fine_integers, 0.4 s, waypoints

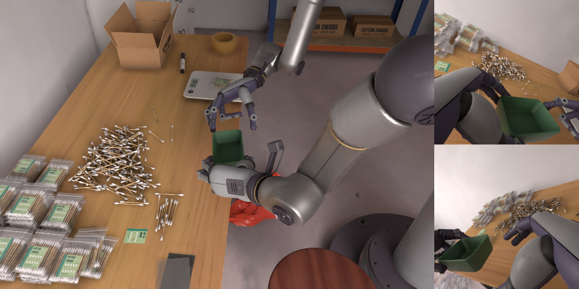R 604 -143 98, -7 86 -50, 100 8 0, 91, tips 17 -2 137, 27 106 138, 5 105 138, -11 31 88. L 610 3 108, 1 -88 -47, -99 -8 13, 67, tips 16 -9 137, 26 -93 138, 5 -92 138, -11 -28 70. Camera 593 578 695, 6 -73 -68, -100 -6 -1
60435,-14254,9835,-15072,-16336,-8709,9149,1673,-239,13693,2750,10576,13846,550,10543,13835,-1090,3078,8801,61009,326,10787,16608,-14084,8663,6657,1597,-936,13676,2632,-9320,13816,550,-9166,13776,-1100,-2768,7027

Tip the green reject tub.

60448,-14255,9836,-15075,-16338,-8708,9178,1694,-245,13690,2768,10656,13841,550,10566,13835,-1086,3032,8757,59545,-3045,9552,16697,-15048,9622,5163,1798,-2947,13474,2632,-8506,13756,550,-8258,13659,-1093,-2779,7039
